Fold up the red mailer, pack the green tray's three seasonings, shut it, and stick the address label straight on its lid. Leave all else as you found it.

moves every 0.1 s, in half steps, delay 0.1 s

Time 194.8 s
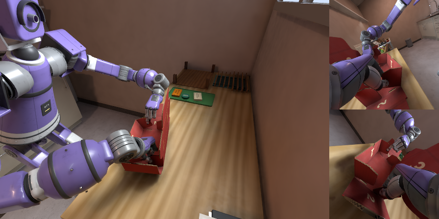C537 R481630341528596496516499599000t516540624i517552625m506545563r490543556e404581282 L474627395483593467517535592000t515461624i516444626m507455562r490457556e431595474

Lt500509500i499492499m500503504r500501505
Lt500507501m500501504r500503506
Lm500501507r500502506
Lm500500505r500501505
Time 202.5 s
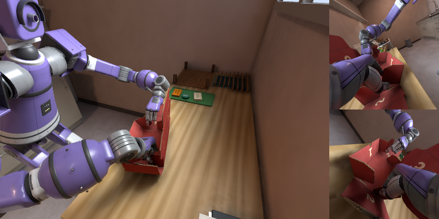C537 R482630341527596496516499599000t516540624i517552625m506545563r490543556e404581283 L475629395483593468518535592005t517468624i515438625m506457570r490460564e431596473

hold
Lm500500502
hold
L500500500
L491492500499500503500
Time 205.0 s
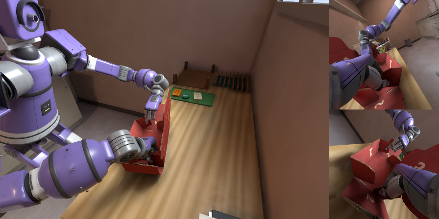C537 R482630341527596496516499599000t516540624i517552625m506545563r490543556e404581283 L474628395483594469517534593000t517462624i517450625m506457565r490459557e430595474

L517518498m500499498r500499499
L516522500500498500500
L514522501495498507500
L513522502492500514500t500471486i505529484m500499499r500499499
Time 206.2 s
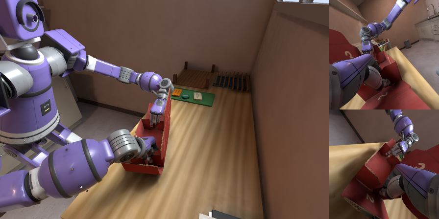C537 R482630341527596496516499599000t516540624i517552625m506545563r490543556e404581283 L479632394479592468520536591000t520462624i517450625m506455562r490457555e435595467

hold
hold
hold
hold
L497528499501500497500
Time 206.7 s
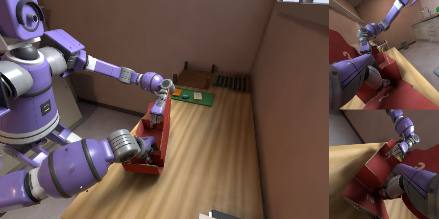C537 R482630341527596496516499599000t516540624i517552625m506545563r490543556e404581283 L479633393478593470523535591000t520462624i517450625m506455562r490457555e436595464

L497530499502500495500
L496530497502500495500
L497530499502498495500
L498528501501498497500
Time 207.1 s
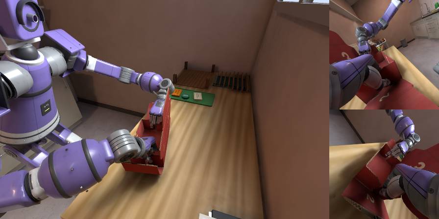C537 R482630341527596496516499599000t516540624i517552625m506545563r490543556e404581283 L479633393482594471526532591000t520461624i517450625m506455562r490457555e436595465

L496528502
hold
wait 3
Rt503529486i506470483
hold
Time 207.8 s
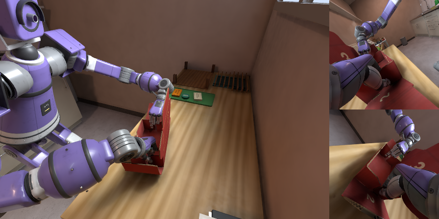C537 R482630341527596496516499599000t516540624i517551625m506545563r490543556e404581283 L479633393485595472526531591000t521461624i517450625m506455562r490457555e435595466

hold
Rt501515494i503484493
Rt500501500i499500500
Rt500499500i500501500
Rt500499500i500501500
Rt500498499i500501499
Rt500498500i500502500
Rt500492500i499510500m500498503r500498504
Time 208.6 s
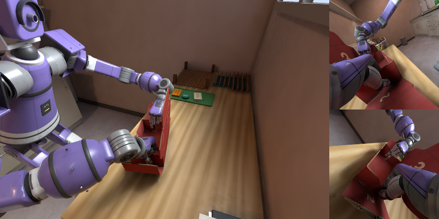C537 R482630341527596496516499599000t516537624i516554626m506545563r490543556e404581283 L479633393485595472526531591000t521461624i517450625m506455562r490457555e435595466

Ri499509500m500499503r500499505
Rt500496500i499506500m500499507r500499506
Rr500499506
R502486499t499497500i499504500m500500503
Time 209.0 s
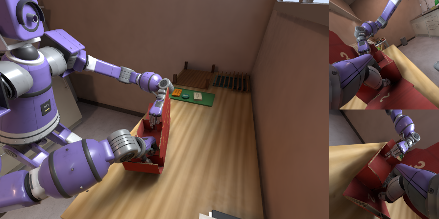C537 R482630341527596496516500599008t516530624i516562625m506544567r490542561e404581283 L479633393485595472526532591000t520461624i517449625m506455562r490457555e435595466

R500458500t499491500i499510500m500500502r500499503
R497432499502498504500t500487500i500513500m500500502
R493414495508496510500m500500502r500500501
R488414482513494516500t500494500m500500502
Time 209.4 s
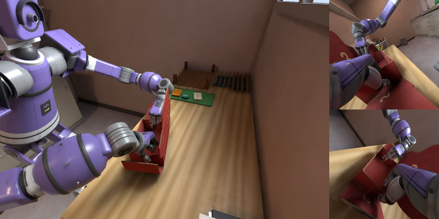C537 R481621341527596497515499599020t515523624i515571626m506544571r490540565e405578282 L479633393485595471526532591000t520461623i517449625m506455562r490457555e435595466

R483424461519492522500m500500503e499468489
R480444438523492522500m500500502
R481466415524496519500
R481490403524498514500
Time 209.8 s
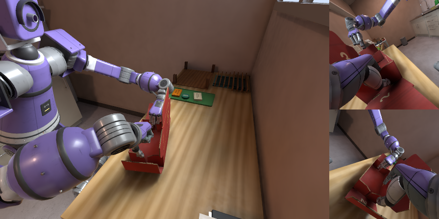C537 R477604334513598511511488599028t515517624i515576626m506544574r490540566e404572279 L479633393485595471526532591000t520461623i517449625m506455562r490457555e435595466

R483500398527498512500
R486524416534498509500
R492558439542500502500
R498584471535500497500e499546514
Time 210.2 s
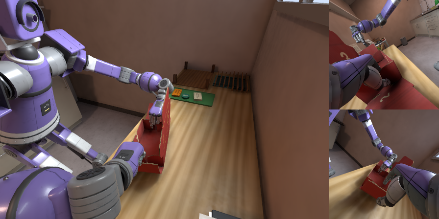C537 R472604314505594533511467594028t515517624i515576626m506544574r490540566e399574277 L479633393485595471526532591000t520461623i517449625m506455562r490457555e435595466

R502594499517500498500e505540518
R505574527
R508542548
R510518556498500501500
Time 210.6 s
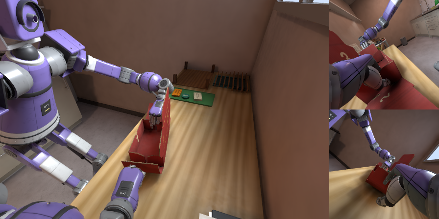C537 R472621313506588548511452587028t515517624i515576626m506544574r490540566e399583280 L479633392485595471526532591000t520461623i517449625m506455562r490457555e435595466

R508506553
R508502548
R508500548
R508502548i499501500
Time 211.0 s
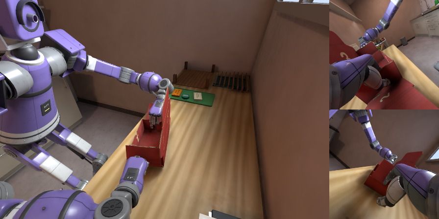C537 R473623325506588547511452587028t515517624i515576626m506544574r490540566e399586282 L479633392485595471526532591000t520461624i517449625m506455562r490457555e435595466

R508502548i499502500e507502505
R510502547
R510502547
R508504553i499511501
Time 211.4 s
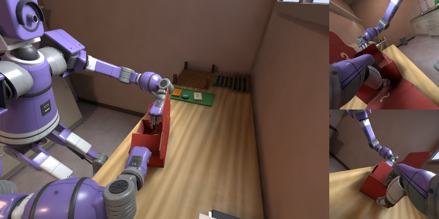C537 R474623334506588547511452587024t515517624i516568624m506544574r490540566e401587283 L479633392485595472526531591000t520461624i517450625m506455562r490457555e435595466

R507508558i498519503
R505508543i498520502 L498524501
R501508527i498524503 L501522497
Ri498527503 L501524497
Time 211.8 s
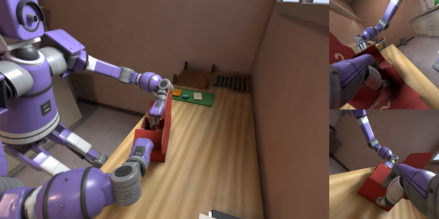C537 R476622343506588547511452587021t515517624i516562622m506544574r490540566e402588285 L479634393484595473526531592000t517463624i517450625m506454562r490457555e435595466

Ri498530503
Ri498533502
Ri498535501
Ri498538501
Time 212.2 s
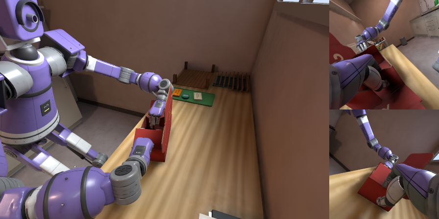C537 R476622343507588547511452587022t515517624i516564623m506544574r490540566e402588285 L479634393484595473526531592000t516463624i517451625m506454562r490457555e435595466

Ri498540500
Ri498533498 L500524496
Ri499528496 L499526494t508468486i505523486
Ri500502499
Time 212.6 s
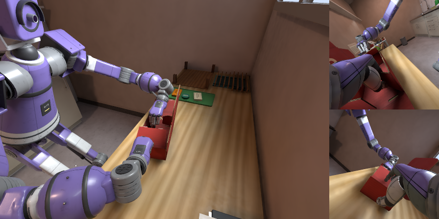C537 R475622345506588548511452587039t515517624i514598625m506544574r490540566e403589286 L479634394484595472525531592000t510464624i518455623m506454561r490457555e435595466

Ri500492501
Ri500486503
Ri501482503
Ri501481502
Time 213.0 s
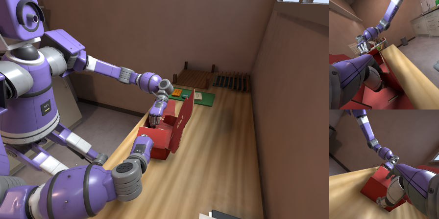C537 R475623345506588548511452587039t515517624i514599624m506544574r490540566e403589286 L479635393484595471525532591000t509463624i518456623m506454560r490457555e435596466

Ri501481501
Ri501481500
Ri502482499
Ri502484499
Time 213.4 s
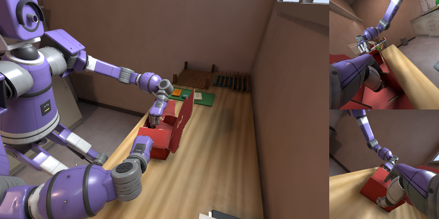C537 R475622345506587548510451587032t515517624i514584626m506544574r490540566e403589286 L479635393484594471525532591000t509463623i518456623m506454560r490457555e435596466

Ri502486499
Ri502489499
hold
Ri501494499 L501524497
